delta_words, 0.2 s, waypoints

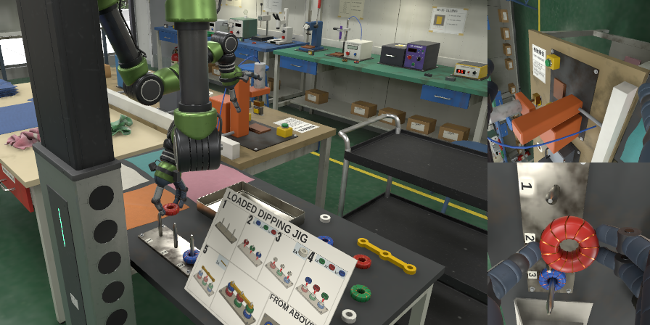R -215 689 1206, 2 100 1, 61 -2 80, 47, tips 0 -32 145, 12 32 147, -12 31 147. L 23 456 1688, 55 67 51, -49 74 -46, 126, tips 0 75 145, 12 -74 147, -12 -74 147. Base. Camera 814, 1 41 91, 100 -2 0

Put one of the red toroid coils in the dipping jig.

R left 37 away 12 tipnear 1 ccw 1 tipleft 1 close 15t500514497i500489498m500490498 L right 0 tipaway 0 B500500500
